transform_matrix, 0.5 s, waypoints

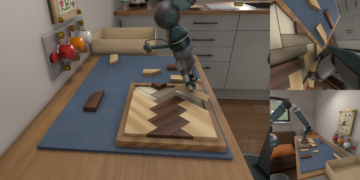R 443 -66 66, -6 61 -79, -65 -62 -43, 23, tips 15 19 124, 15 71 125, 6 44 65. Base. Camera 773 446 382, -24 -85 -48, -96 28 -2
matrix: 0.755 -0.653 -0.061 0.443 -0.492 -0.625 0.607 -0.066 -0.434 -0.428 -0.793 0.066; gripper: 0.023; thumb: 0.015 0.019 0.124; index: 0.015 0.071 0.125; middle: 0.006 0.044 0.065
base: 0.000 0.000 0.000

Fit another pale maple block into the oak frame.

matrix: 0.740 -0.668 -0.070 0.441 -0.503 -0.620 0.602 -0.063 -0.446 -0.411 -0.795 0.062; gripper: 0.009; thumb: 0.015 0.025 0.123; index: 0.016 0.066 0.124; middle: 0.006 0.045 0.065
